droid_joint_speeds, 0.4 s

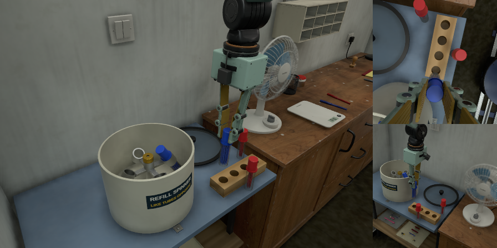R joints 8 32 117 5 30 75, 689 -78 236, 1 4 -100, -100 -5 -1, 29. Torso joints 163. Camera 262 418 658, 67 -53 -52, -62 -79 0

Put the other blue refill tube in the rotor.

[0.04, -0.20, -0.26, 0.43, 0.56, -0.26, 1.00, 0.000]
